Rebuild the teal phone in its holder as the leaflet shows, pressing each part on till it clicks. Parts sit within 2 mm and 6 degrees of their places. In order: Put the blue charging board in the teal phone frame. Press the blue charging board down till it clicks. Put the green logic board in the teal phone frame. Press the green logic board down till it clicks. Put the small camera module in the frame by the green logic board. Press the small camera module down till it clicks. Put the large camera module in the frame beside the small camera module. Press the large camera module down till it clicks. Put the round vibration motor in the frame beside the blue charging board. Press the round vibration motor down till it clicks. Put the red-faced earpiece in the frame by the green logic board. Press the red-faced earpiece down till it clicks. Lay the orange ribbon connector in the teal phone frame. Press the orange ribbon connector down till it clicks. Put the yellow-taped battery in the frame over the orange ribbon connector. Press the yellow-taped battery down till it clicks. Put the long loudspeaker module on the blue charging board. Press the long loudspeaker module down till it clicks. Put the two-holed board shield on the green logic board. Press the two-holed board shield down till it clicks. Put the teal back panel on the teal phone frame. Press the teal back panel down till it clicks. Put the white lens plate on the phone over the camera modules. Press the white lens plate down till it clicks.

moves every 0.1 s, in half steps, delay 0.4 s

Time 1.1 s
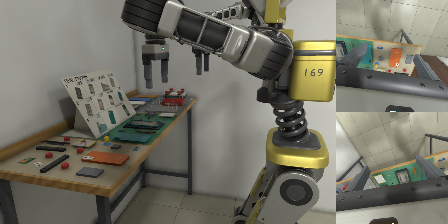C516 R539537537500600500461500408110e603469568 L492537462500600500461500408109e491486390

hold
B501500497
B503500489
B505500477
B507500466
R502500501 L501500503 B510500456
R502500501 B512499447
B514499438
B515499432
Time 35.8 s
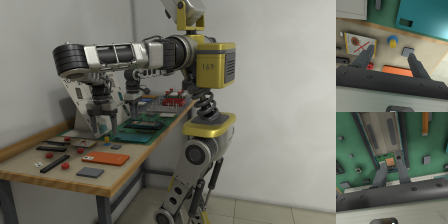C516 R457593565500600500471500404025e502537622 L434591498500600500596500470080e435513429

R508516540
R503514518
hold
hold
R500500500
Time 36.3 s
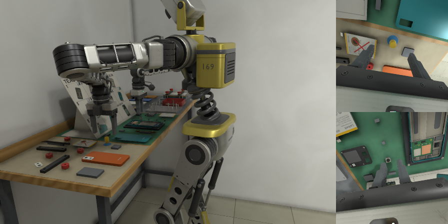C516 R461595585500600499471499404025e516534633 L434591498500600500596500470080e435513429

R502502501
R502512501
R502524501
R500526500
R500520500
R500512500
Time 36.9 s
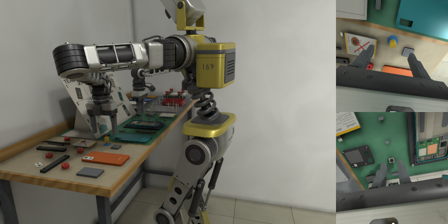C516 R461596586500600500471500404025e516535633 L434591498500600500596500470080e435513429

R500508500
hold
hold
R501500498502500501485
hold
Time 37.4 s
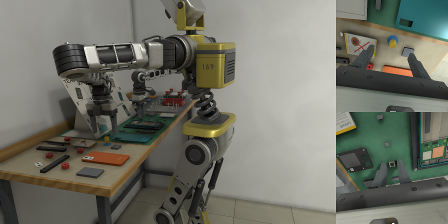C516 R461601586500600500471500404025e516537632 L434591498500600500596500470080e435513429

R500500500500500500500
hold
hold
hold
R500486500
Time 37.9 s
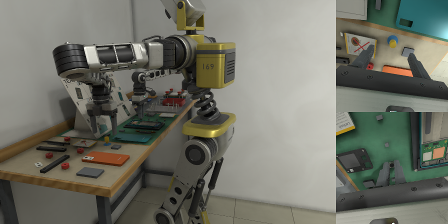C516 R461601586500600500471500404012e516537632 L434591498500600500596500470080e435513429

R499472497
R493462481
R485460460
R476474431
R468490410
R464500403
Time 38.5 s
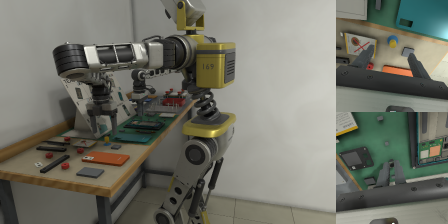C516 R461597586500600500470500404012e516535632 L434591498500600500596500470080e435513429

R465504408
R477516434
R488526462
R495518485
hold
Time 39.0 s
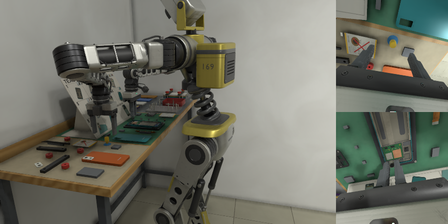C516 R452593562500600501471501404012e498536618 L434591498500600500596500470080e435513429

R500500500
hold
R500502500
R500510500
R502516501
R502514501
R499510502500500500506
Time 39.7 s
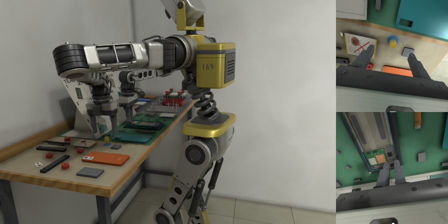C516 R450596557500600500471500404012e495538614 L434591498500600500596500470080e435513429

hold
R500500500
R500494500
R500488500e502502501
R500490500
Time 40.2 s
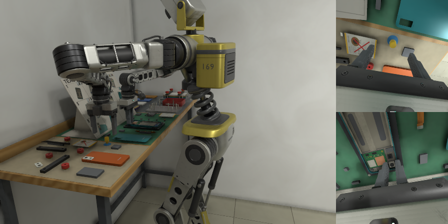C516 R450600557500600500471500404018e495539614 L434591498500600500596500470080e435513429

hold
hold
R500500500500500500488
hold
hold
